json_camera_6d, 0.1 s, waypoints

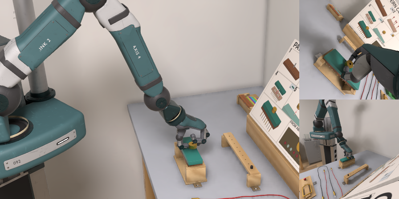R 136 152 1391, 6 90 44, 94 -20 27, 13, tips 19 27 107, 18 66 108, 6 45 69. Base. Camera 837, -6 -89 -44
{"arm": {"position": [0.136, 0.152, 1.391], "rotation": [-0.324, -0.401, 0.857, 0.944, -0.195, 0.266], "gripper": 0.013, "thumb": [0.019, 0.027, 0.107], "index": [0.018, 0.066, 0.108], "middle": [0.006, 0.045, 0.069]}, "base": [0.000, 0.000, 0.000]}

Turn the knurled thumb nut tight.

{"arm": {"position": [0.136, 0.152, 1.391], "rotation": [-0.329, -0.404, 0.854, 0.943, -0.194, 0.271], "gripper": 0.016, "thumb": [0.009, 0.026, 0.107], "index": [0.027, 0.067, 0.107], "middle": [0.006, 0.045, 0.068]}, "base": [-0.001, 0.000, 0.000]}
